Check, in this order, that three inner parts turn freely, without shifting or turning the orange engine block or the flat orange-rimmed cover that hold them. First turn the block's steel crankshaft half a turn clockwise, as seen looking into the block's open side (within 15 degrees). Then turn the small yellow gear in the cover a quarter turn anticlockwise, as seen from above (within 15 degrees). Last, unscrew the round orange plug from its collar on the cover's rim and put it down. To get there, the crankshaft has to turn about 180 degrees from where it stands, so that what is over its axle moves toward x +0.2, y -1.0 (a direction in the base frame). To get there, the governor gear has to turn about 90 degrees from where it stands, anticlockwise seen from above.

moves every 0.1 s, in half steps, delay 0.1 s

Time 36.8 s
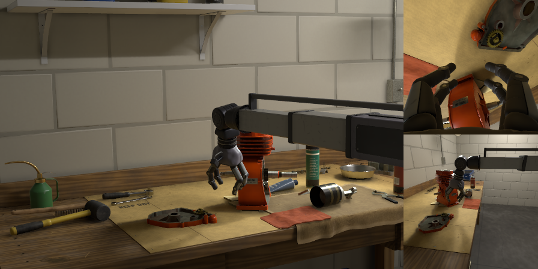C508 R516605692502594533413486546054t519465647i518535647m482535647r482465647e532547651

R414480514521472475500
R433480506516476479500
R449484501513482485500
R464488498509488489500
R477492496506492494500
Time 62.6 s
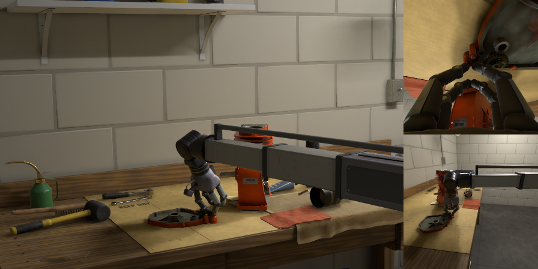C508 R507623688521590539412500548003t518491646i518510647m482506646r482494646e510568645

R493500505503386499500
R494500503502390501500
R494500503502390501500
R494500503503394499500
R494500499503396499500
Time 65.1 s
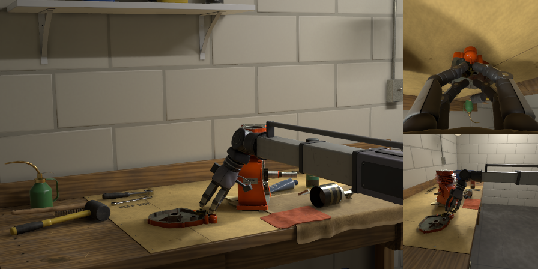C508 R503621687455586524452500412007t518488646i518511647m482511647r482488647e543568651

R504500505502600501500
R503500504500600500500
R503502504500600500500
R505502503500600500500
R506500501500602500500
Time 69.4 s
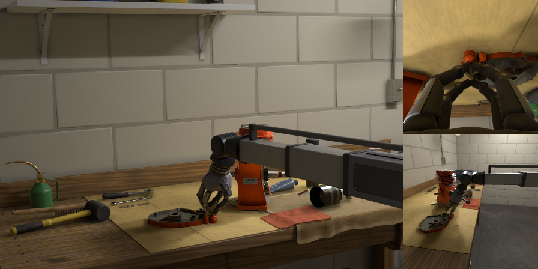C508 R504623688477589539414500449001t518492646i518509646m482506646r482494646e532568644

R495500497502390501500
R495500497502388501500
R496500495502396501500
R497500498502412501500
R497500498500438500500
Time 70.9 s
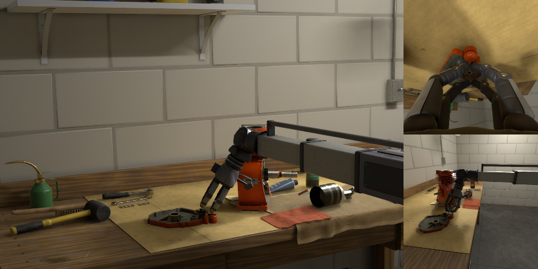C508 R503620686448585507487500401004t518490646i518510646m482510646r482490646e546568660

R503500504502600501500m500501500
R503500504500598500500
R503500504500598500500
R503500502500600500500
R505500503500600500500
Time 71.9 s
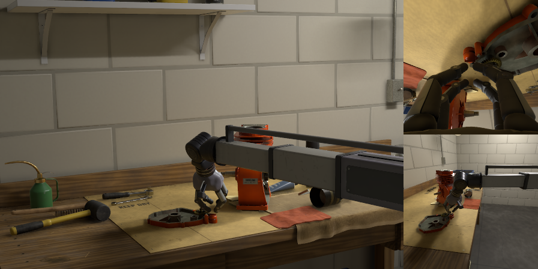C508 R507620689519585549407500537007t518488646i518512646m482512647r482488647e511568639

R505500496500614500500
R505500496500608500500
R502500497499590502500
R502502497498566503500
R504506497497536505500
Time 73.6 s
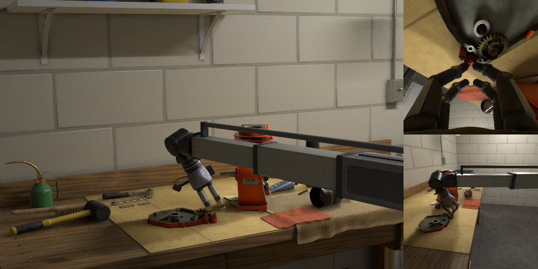C508 R509623686546589505490500599006t518489647i518511647m482511647r482490647e496568664

Rt500502499i500496499m500497499r500503499
R502500501500482500500t500506497i500490496m500492496r500509496
R500500504500458500500
R498500503500428500500
R497500505500404500500r500507496
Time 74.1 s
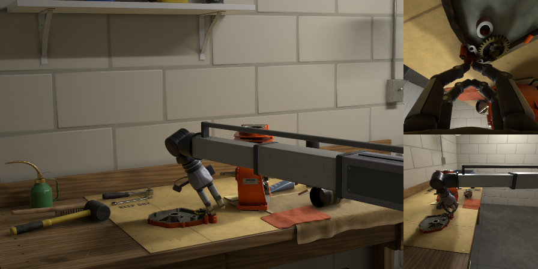C508 R509623687544589513471500596003t518492646i518510647m482507646r482495646e498568658

R497500505500390500500
R494500506501386498500
R494500506501386498500
R494500503500386500500
R494500503502390501500
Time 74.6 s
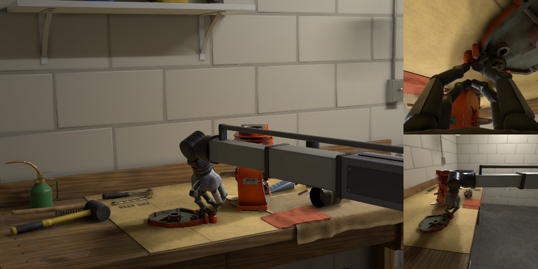C508 R507622689518589542408500540002t518492646i518510647m482507646r482495646e511568644

R493500501502390501500
R493500501503392499500
R493500501503394499500
R494500499502396501500
R494500499502396501500
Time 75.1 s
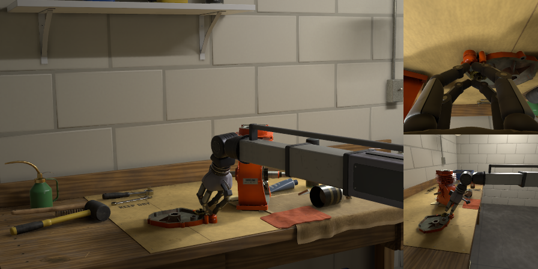C508 R504622688473589538419500442001t518492646i518509647m482507646r482495646e536568646

R495500497502394501500
R495500497502390501500
R496500495502394501500
R496500495502410501500
R497500498500432500500
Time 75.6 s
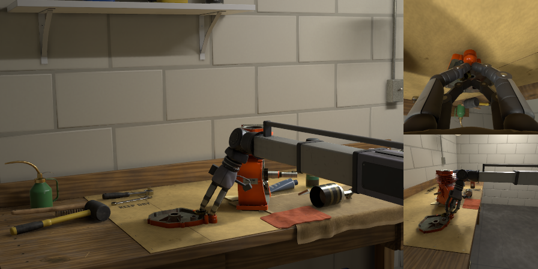C508 R503622686453588506488500401001t518493646i518509647m482507646r482495646e543568661

R496500500500464500500
hold
hold
R497494501499500506500
R499490502498504512500t500503499i500492497m500495498r500505498
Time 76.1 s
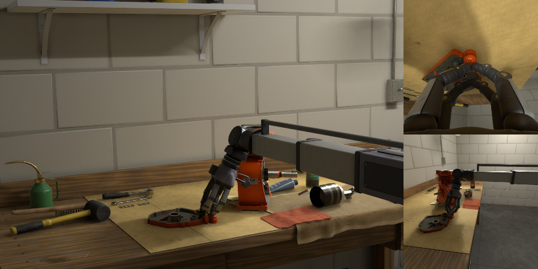C508 R503622685454588491519500402001t518493646i518510647m482507646r482495646e543568668

R501488503499524513500t500498500i500499499m500500499r500500499
R502490501500550509500t500494501i500504500m500504500r500495500
R501494503500578504500i500505501m500505501r500494501
R502498505500598500500t500496501r500495501
R503500504500604500500
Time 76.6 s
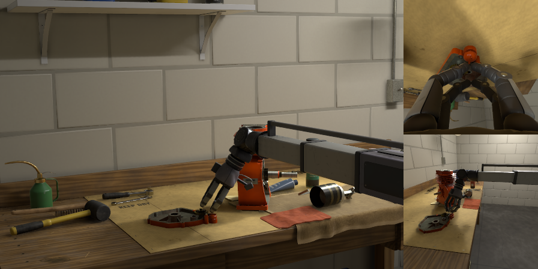C508 R503620686447585507487500401004t518490646i518509646m482509646r482491646e547568660

R503498504500600500500
R503500504500600500500
R503500504500598500500
R503500502500598500500
R505500503500598500500
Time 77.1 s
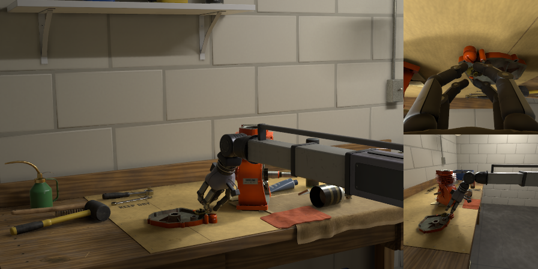C508 R505620689476585547411500455007t518488647i518512647m482512647r482488647e531568638

R504500500500602500500
R504500500500608500500
R504500500500612500500
R507500499500614500500
R505500498500612500500
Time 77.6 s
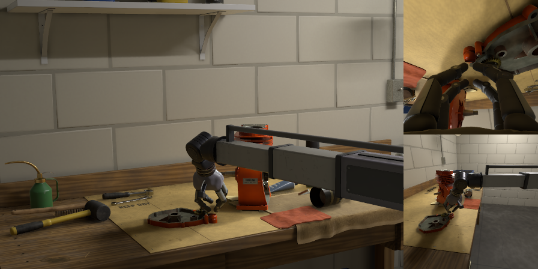C508 R507620689519585549407500536007t518488647i518512647m482512647r482488647e511568639

R505500496500614500500
R502502497500608500500
R502502497500590500500
R502502497499566502500
R504506497497536505500
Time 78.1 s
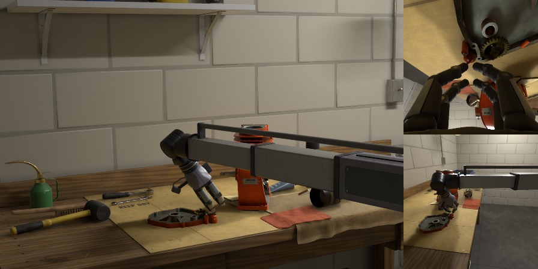C508 R509620687552585512479499598007t518488647i518512647m482512647r482488647e493568662

R503508499497514510500
R503508499500502509500
R500508500501500507500
R500506500
hold
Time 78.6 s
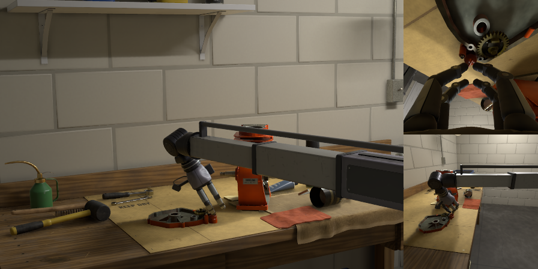C508 R509622686547588505490499600007t518488647i518512647m482512647r482488647e496568663

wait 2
Rt500501500i500499500m500499500r500501500
Rt500505500i500495500m500495500r500505500
hold
Rt500505500i500499500m500495500r500505500
Rt500502499i500496498m500498499r500502499
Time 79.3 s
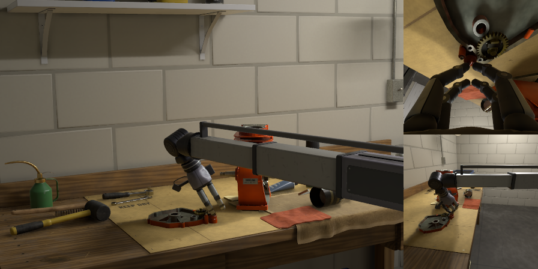C508 R509622686547588505490499600004t518491647i518511648m482508647r482492647e496568664

Rt500506497i500489495m500492496r500508496
hold
R499500502500484500500i500489496
R499500502500460500500
R498500503500432500500
R497500505498406499500
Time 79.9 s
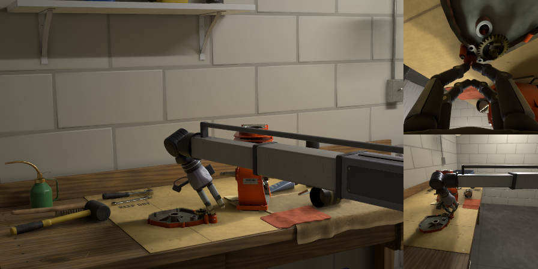C508 R509622687545588513473499596002t518492647i518510647m482506646r482494646e498568658

R497500505498390499500
R495500504500386500500
R495500504500384500500
R494500503501384498500
R492500502503390499500
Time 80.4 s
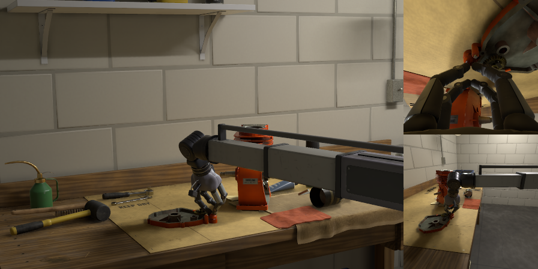C508 R507622689520588542409500542002t518492646i518510647m482506646r482494646e511568643

R493500501502394501500
R493500501502396501500
R494500499500396500500
R494500499502396501500
R494500499502394501500
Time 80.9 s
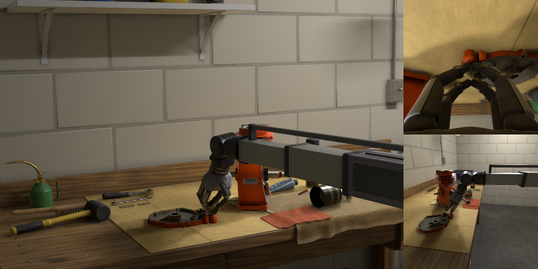C508 R504622688474588539417500445001t518492646i518509646m482506646r482494646e536568645

R495500497502396501500
R495502497502392501500
R496502495502392501500
R497500498500404500500
R497500498500428500500
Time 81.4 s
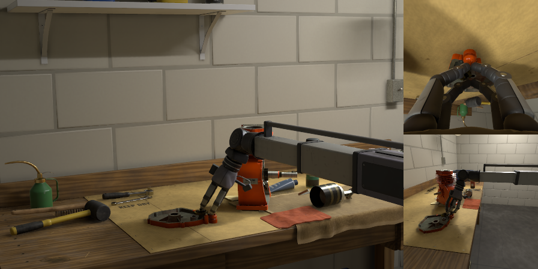C508 R503622686453588507485500401000t518492646i518509646m482506646r482494646e544568660

R496500500499458502500
hold
hold
hold
R500496500501498507500
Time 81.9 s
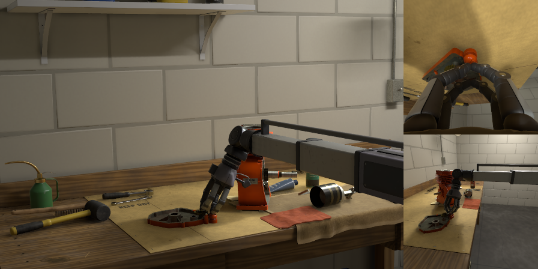C508 R503622685453588491518500402000t518494645i518507646m482506646r482494646e543568669

R502490501499502511500t500501499i500496498m500496498r500504498
R503488502499524511500t500497501i500501500m500502500r500498500
R502490501499550506500t500494501i500505501m500505501r500495501
R502496501500580504500m500505501r500495501
R501500503501600503500i500504501
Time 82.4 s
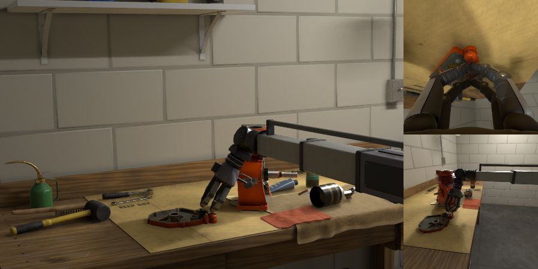C508 R503620686447585502496500400003t518490646i518509646m482509646r482491646e547568660

R503500504502606501500
R503500504500600500500
R502498505500596500500m500501500r500499500
R503498504500596500500
R503498502500596500500
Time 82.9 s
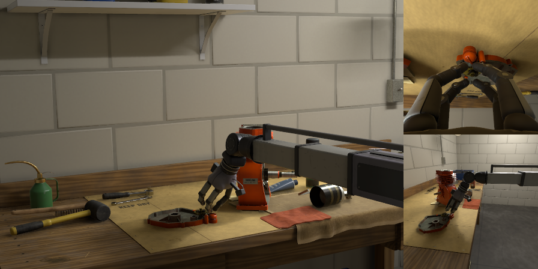C508 R504620688468584543420500440007t518488647i518511647m482512647r482488647e536568639

R505500503500598500500
R503500502500600500500
R504500500500604500500
R505500498500610500500
R505500498500614500500
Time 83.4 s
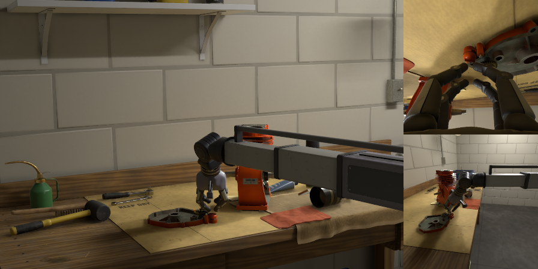C508 R506620689508584553401500514007t518488647i518512647m482512647r482488647e517568636

R504500497500614500500
R504500497500614500500
R504500497500610500500
R502502497499596502500
R502504497498570503500
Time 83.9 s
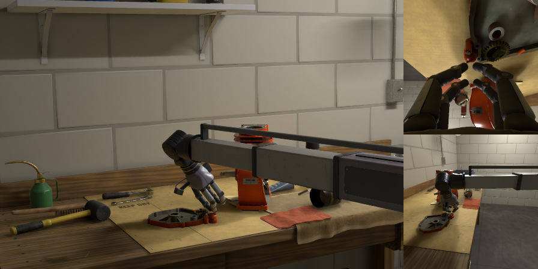C508 R509620687550584519465499594007t518488647i518512647m482512647r482488647e493568658

R504506497497540505500
R503508499498516508500
R503510499500502509500
R500508500500500509500
hold
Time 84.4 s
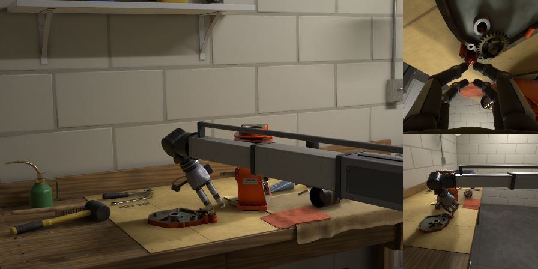C508 R509621686549587505490500599007t518488647i518512647m482512647r482488647e495568663

R499502502
hold
hold
Rt500505500m500495500r500505500
hold
Rt500505500m500495500r500505500
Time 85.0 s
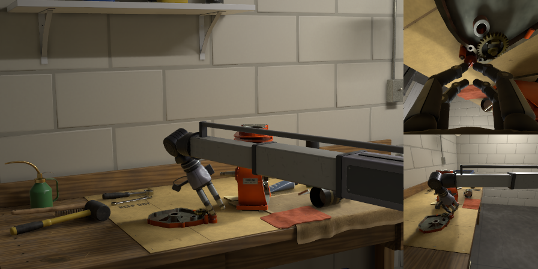C508 R509622686547588505490500600004t518491647i518512647m482509647r482491647e496568664

Ri500499500
R502500501500486500500t500506497i500490496m500492496r500508496
R501500503500462500500
R500500504500434500500
R497500505500410500500
